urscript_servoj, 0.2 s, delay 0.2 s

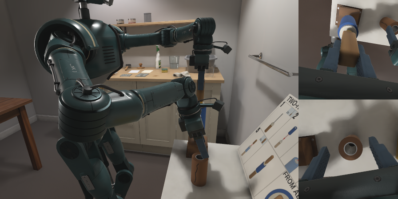R joints 58 57 -74 113 -126 76 60, 470 -246 943, 33 -1 -94, -4 -100 -1, 72. L joints 92 -2 -83 68 -91 97 -122, 483 -71 1098, 0 0 -100, -19 -98 -1, 27. Torso joints 481. Base. Camera 365 -767 1291, -11 94 -34, 99 10 -4
servoj([1.0142, 0.9872, -1.2854, 1.9736, -2.2075, 1.3290, 1.0390]) # right
rq_move(88) # right
servoj([1.6111, -0.0310, -1.4572, 1.1794, -1.5803, 1.6938, -2.1254]) # left
rq_move(192) # left
set_torso([0.481])
set_base([0.000, 0.000, 0.0000])

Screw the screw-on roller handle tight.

servoj([1.6111, -0.0280, -1.4578, 1.1781, -1.5697, 1.6931, -2.8492]) # left
rq_move(211) # left
set_base([0.000, 0.000, 0.0001])
